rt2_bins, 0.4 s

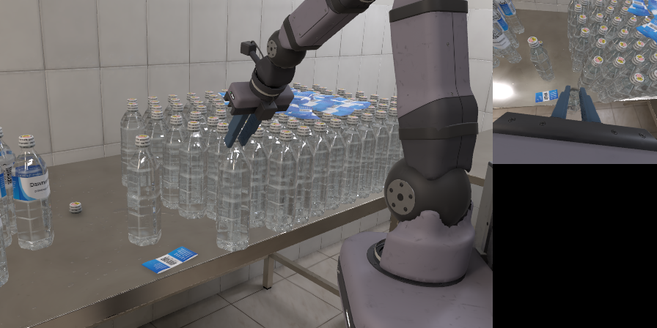R 351 -414 287, 35 -52 -78, -83 -56 0, 24. Camera 263 613 562, 6 -95 -31, -100 -7 4

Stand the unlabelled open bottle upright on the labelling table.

0 195 165 128 127 126 166 255
